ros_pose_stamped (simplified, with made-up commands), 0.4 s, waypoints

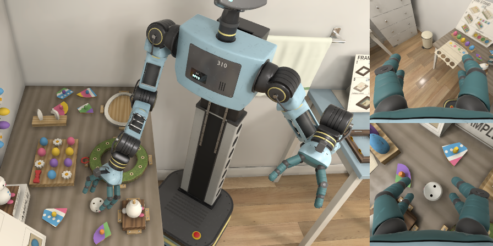R 556 -142 71, 59 -12 -80, -20 -98 0, 76, tips 19 -46 131, 19 46 131, -19 46 131, -19 -46 131. L 394 409 401, 82 -6 -57, -7 -100 1, 112, tips 19 66 131, 19 -66 131, -19 -66 131, -19 66 131. Base. Camera 1048 361 1110, -66 -30 -69, -51 85 12
right_pose: {position: {x: 0.5564, y: -0.1424, z: 0.0708}, orientation: {x: 0.943, y: -0.095, z: 0.317, w: 0.032}}
right_gripper: {position: 0.0762}
right_thumb: {thumb_x: 0.0190, thumb_y: -0.0464, thumb_z: 0.1310}
right_index: {index_x: 0.0186, index_y: 0.0460, index_z: 0.1313}
right_middle: {middle_x: -0.0186, middle_y: 0.0464, middle_z: 0.1313}
right_ring: {ring_x: -0.0186, ring_y: -0.0460, ring_z: 0.1309}
left_pose: {position: {x: 0.3939, y: 0.4094, z: 0.4010}, orientation: {x: 0.886, y: -0.028, z: 0.462, w: 0.019}}
left_gripper: {position: 0.1117}
left_thumb: {thumb_x: 0.0186, thumb_y: 0.0661, thumb_z: 0.1310}
left_index: {index_x: 0.0186, index_y: -0.0662, index_z: 0.1310}
left_middle: {middle_x: -0.0186, middle_y: -0.0662, middle_z: 0.1310}
left_ring: {ring_x: -0.0186, ring_y: 0.0662, ring_z: 0.1310}
base: {forward: 0.0000, left: 0.0000, turn_left: 0.000}

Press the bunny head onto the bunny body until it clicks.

right_pose: {position: {x: 0.5536, y: -0.1463, z: 0.0338}, orientation: {x: 0.943, y: -0.095, z: 0.317, w: 0.032}}
right_gripper: {position: 0.0621}
right_thumb: {thumb_x: 0.0190, thumb_y: -0.0381, thumb_z: 0.1311}
right_index: {index_x: 0.0186, index_y: 0.0394, index_z: 0.1313}
right_middle: {middle_x: -0.0186, middle_y: 0.0382, middle_z: 0.1313}
right_ring: {ring_x: -0.0186, ring_y: -0.0377, ring_z: 0.1309}
left_pose: {position: {x: 0.3940, y: 0.4096, z: 0.4009}, orientation: {x: 0.886, y: -0.028, z: 0.462, w: 0.019}}
